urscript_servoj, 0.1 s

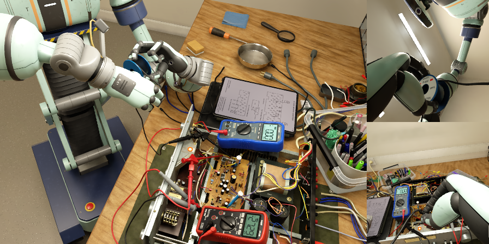R joints 116 18 -106 85 -65 34 -128, 578 120 348, -25 56 -79, 92 40 0, 0, tips 14 37 124, 16 54 125, 6 45 63, -10 44 55. L joints 21 13 7 108 134 -76 -109, 461 128 343, 41 -90 16, 69 19 -70, 37, tips 15 -20 123, 24 -73 125, 6 -71 125, -10 -43 56. Torso joints 370. Camera 1066 -112 879, -55 35 -75, 49 87 5
servoj([2.0167, 0.3172, -1.8558, 1.4860, -1.1361, 0.5876, -2.2397]) # right
rq_move(255) # right
set_thumb([0.014, 0.037, 0.124]) # right
set_index([0.016, 0.054, 0.125]) # right
set_middle([0.006, 0.045, 0.063]) # right
set_ring([-0.010, 0.044, 0.055]) # right
servoj([0.3670, 0.2273, 0.1153, 1.8883, 2.3367, -1.3191, -1.8984]) # left
rq_move(157) # left
set_thumb([0.015, -0.020, 0.123]) # left
set_index([0.024, -0.073, 0.125]) # left
set_middle([0.006, -0.071, 0.125]) # left
set_ring([-0.010, -0.043, 0.056]) # left
set_torso([0.370])

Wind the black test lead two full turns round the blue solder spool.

servoj([1.9696, 0.3226, -1.9169, 1.5164, -1.1782, 0.4996, -2.2341]) # right
set_thumb([0.019, 0.055, 0.118]) # right
set_index([0.020, 0.038, 0.118]) # right
servoj([0.3583, 0.2265, 0.1140, 1.9289, 2.3310, -1.2954, -1.8775]) # left
rq_move(196) # left
set_thumb([0.017, -0.046, 0.117]) # left
set_index([0.022, -0.060, 0.123]) # left
set_middle([0.006, -0.061, 0.122]) # left
set_ring([-0.010, -0.042, 0.056]) # left
